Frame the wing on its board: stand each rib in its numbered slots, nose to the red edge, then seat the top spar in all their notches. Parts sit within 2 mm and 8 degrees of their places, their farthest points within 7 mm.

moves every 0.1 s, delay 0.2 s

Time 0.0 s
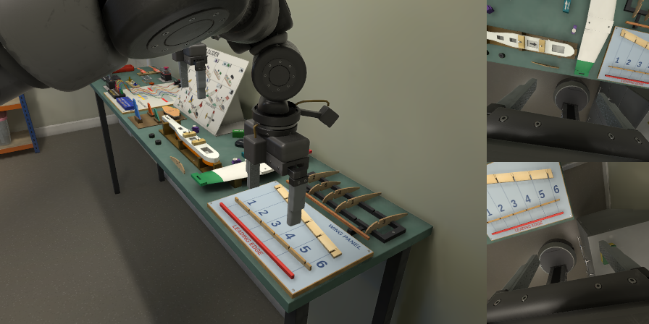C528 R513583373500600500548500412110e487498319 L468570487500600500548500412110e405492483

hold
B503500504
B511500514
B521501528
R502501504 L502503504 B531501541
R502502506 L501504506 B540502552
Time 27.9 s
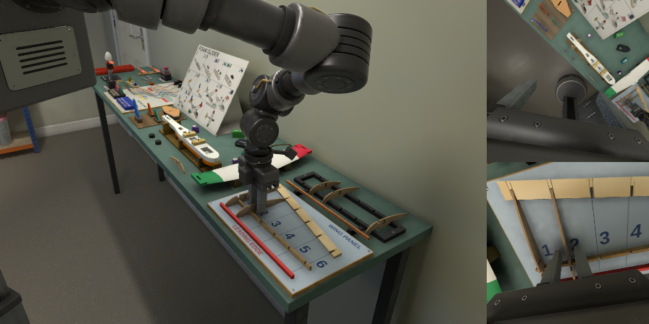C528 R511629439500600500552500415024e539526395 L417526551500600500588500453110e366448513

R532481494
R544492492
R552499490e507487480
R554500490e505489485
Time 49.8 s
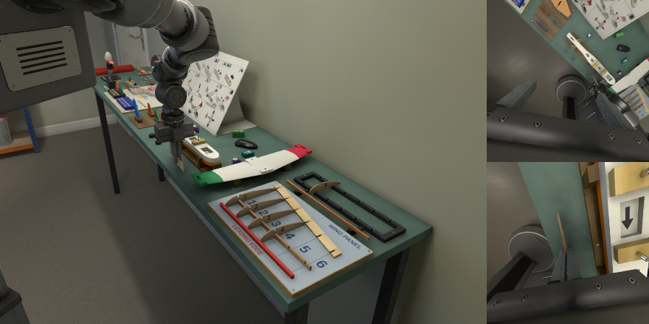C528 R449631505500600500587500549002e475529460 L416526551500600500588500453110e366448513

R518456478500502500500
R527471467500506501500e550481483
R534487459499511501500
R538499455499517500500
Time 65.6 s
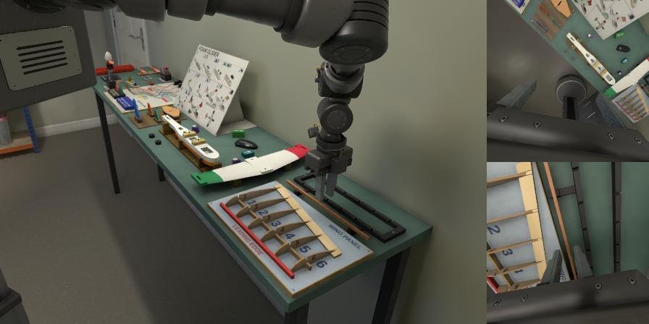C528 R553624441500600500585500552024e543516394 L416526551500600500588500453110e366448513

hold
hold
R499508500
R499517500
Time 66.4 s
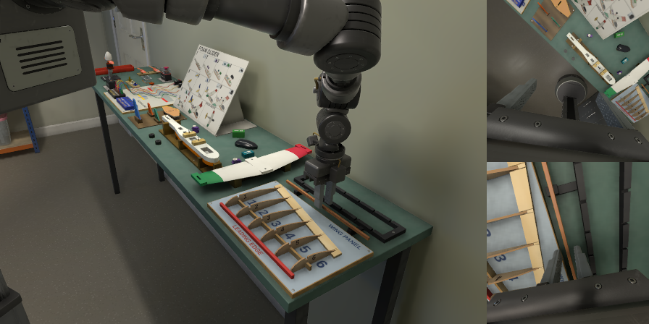C528 R553631440500600500586500552024e541520396 L416526551500600500588500453110e366448513

hold
R500499499500500500476
hold
hold
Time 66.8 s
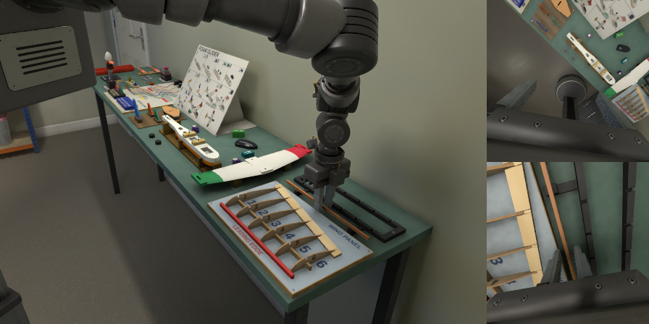C528 R553632441500600500585500552024e541521396 L416526551500600500588500453110e366448513

hold
R500500500
hold
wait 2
R500492500
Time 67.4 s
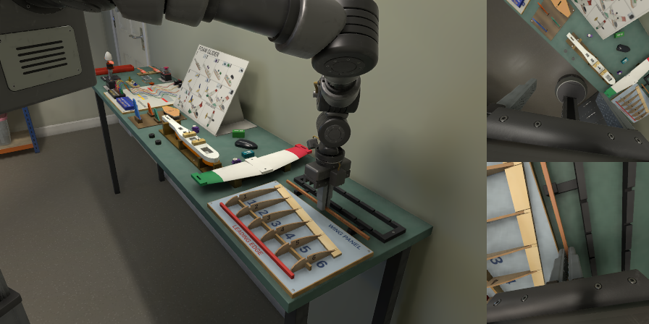C528 R553632440500600500585500552005e541521396 L416526551500600500588500453110e366448513

R499483499e505486496
R494474497
R486472492
R474479484
R463489477
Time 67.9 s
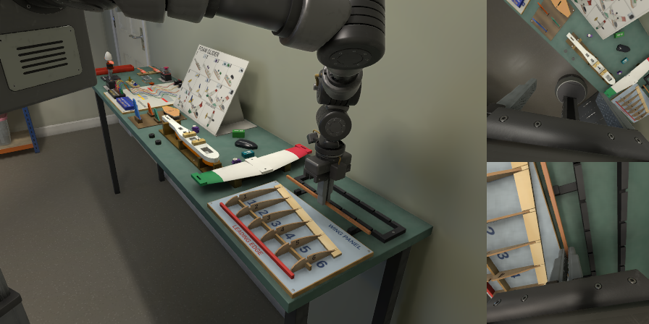C528 R551625440501600500585500552005e543515392 L417526551500600500588500453110e366448513

R455497472
R453500471
R453500471
R454501473e501501488
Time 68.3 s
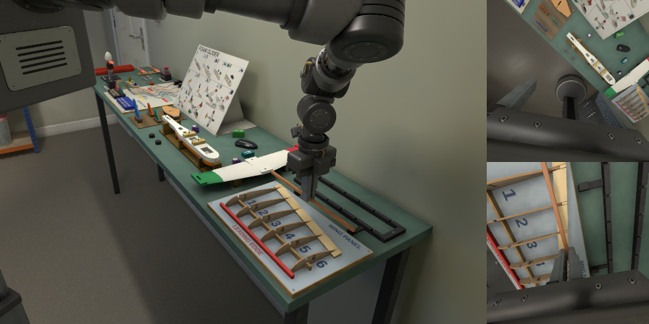C528 R536621430501600500585499552005e545514382 L416526551500600500588500453110e366448513

R461504477
R469508482
R482511489
R492512495
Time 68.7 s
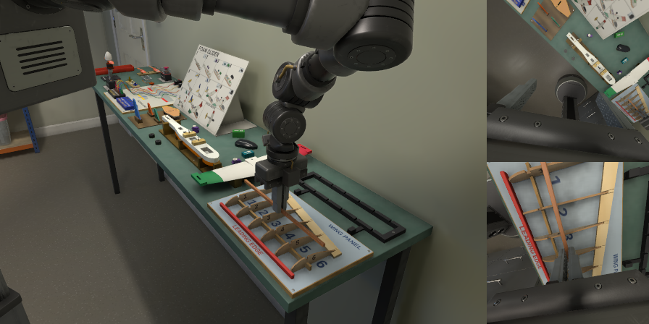C528 R521621421501600500586499552005e545515379 L416526551500600500588500453110e366448513

R499508499
hold
hold
hold
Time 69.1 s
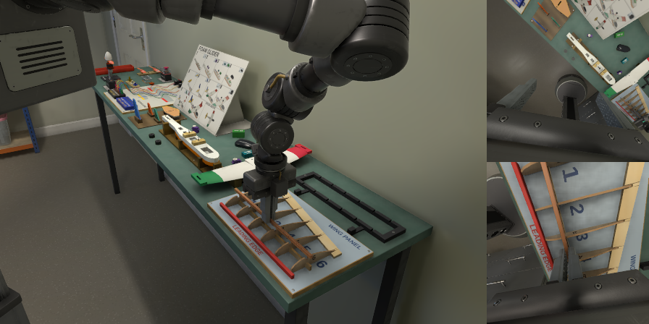C528 R516626418500600500585500552005e544518379 L417526551500600500588500453110e366448513

hold
hold
R499501500
R499502500
R499504500
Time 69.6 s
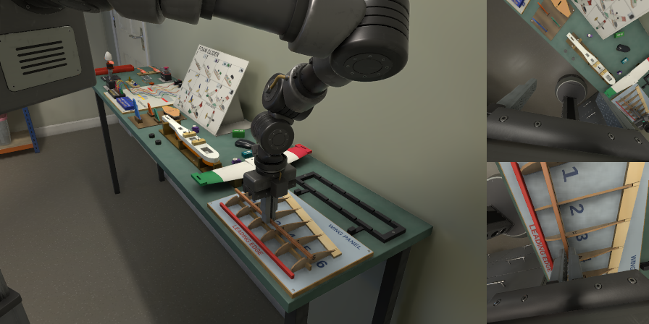C528 R516625418500600500585500552005e544518379 L416526551500600500588500453110e366448513

R500505500
R500505500
R500505500
R500506500
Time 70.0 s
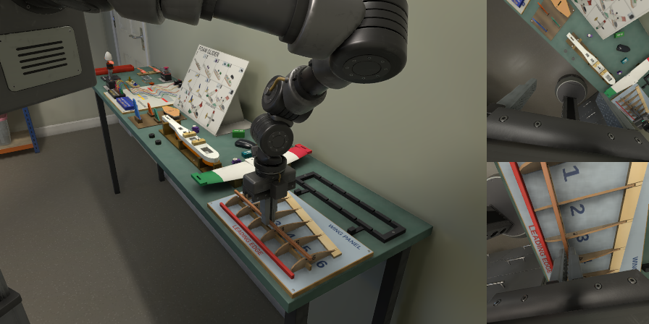C528 R516627418500600500585500552005e544519379 L416526551500600500588500453110e366448513

R500507500
R500500500
hold
hold
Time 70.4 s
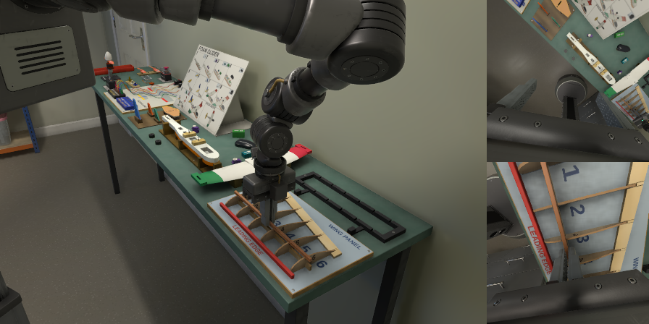C528 R516628418501600500585500552005e544519379 L416526551500600500588500453110e366448513

hold
hold
hold
hold
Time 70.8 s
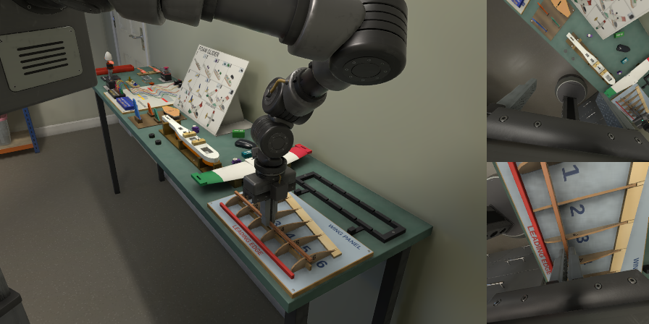C528 R516627419500600500585500552005e544519379 L417526551500600500588500453110e366448513

hold
R500501499
R499503499
R499505499
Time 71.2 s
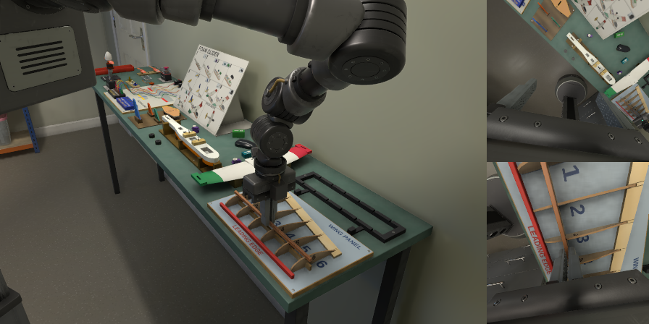C528 R516627419500600500585500552005e544519379 L416526551500600500588500453110e366448513

R499507499
R500509499
R500509499
hold
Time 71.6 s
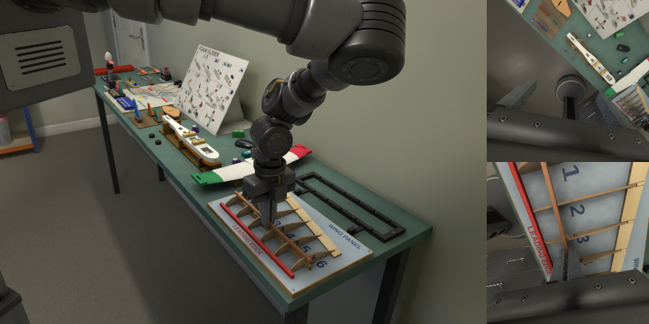C528 R516628418501600500586499552005e544519379 L416526551500600500588500453110e366448513

hold
R500506499500500500519
R500505499
hold
R500502500
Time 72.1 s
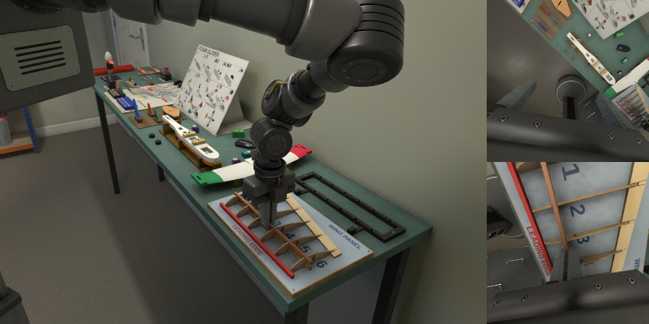C528 R516629418501600500586499552007e544520379 L416526551500600500588500453110e366448513

hold
hold
hold
hold
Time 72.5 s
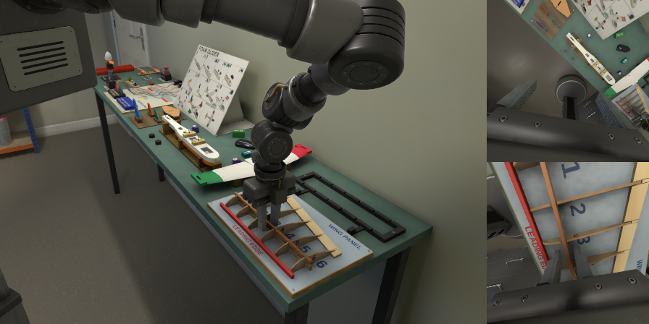C528 R516630418501600500586500552024e544521379 L417526551500600500588500453110e366448513

hold
hold
hold
hold
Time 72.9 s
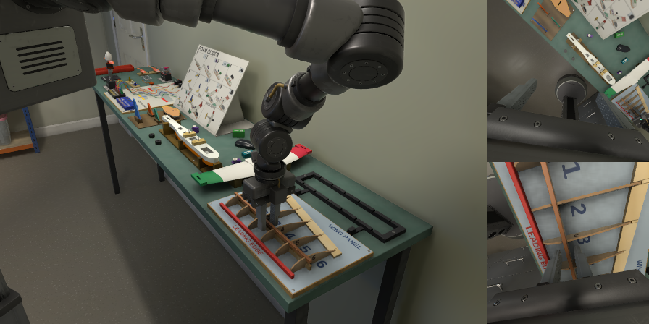C528 R516630418501600500586499552024e544520379 L417526551500600500588500453110e366448513

hold
hold
hold
R501492500
R500482500500500500540
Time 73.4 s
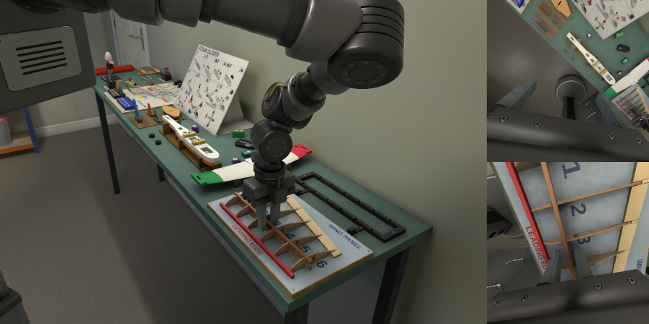C528 R516630418501600500586499552024e544520379 L416526551500600500588500453110e366448513

R500468500500500500540
R500459500500500500540
R500457500500500500540
R500462500500500500540
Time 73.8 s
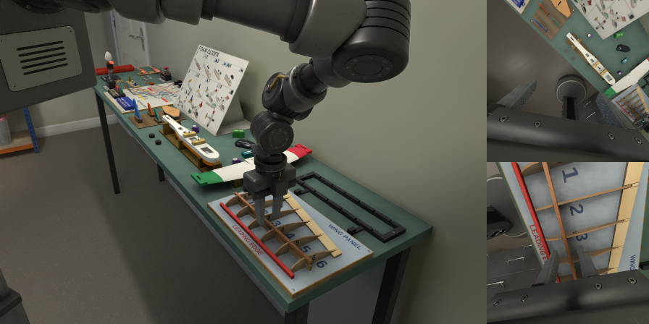C528 R516621418501600500586499552048e545515376 L417526551500600500588500453110e366448513

R500473500499500500540
R500482500e502489500
R500492500e502492501
hold
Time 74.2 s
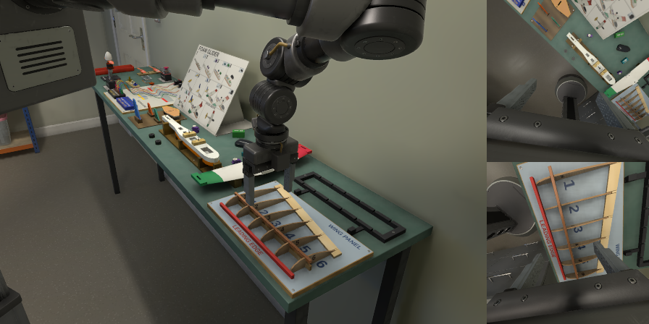C528 R516608418501600500586499552099e546509374 L416526551500600500588500453110e366448513

hold
hold
hold
hold
hold
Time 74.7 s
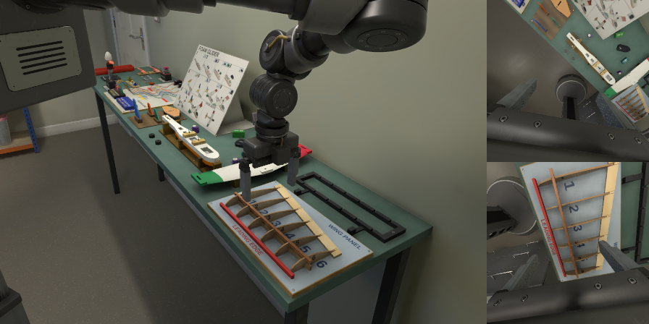C528 R516606418500600500586500552110e546507375 L416526551500600500588500453110e366448513

hold
hold
R500499500
hold
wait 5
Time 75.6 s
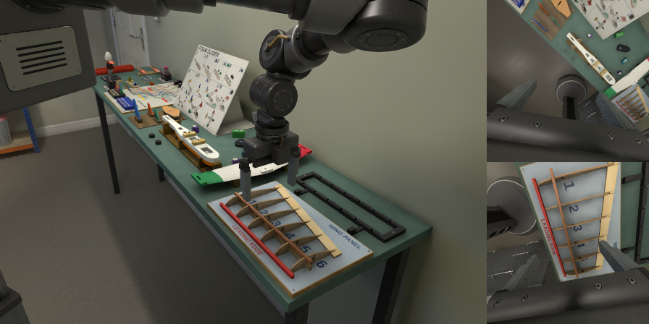C528 R516606418500600500586500552110e546507375 L416526551500600500588500453110e366448513

hold
hold
hold
hold
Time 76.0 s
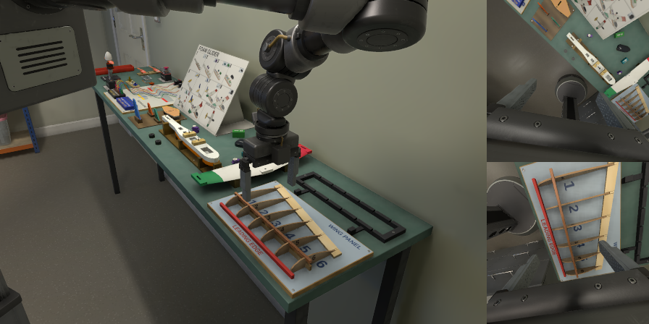C528 R516606418500600500586500552110e546507375 L416526551500600500588500453110e366448513

done
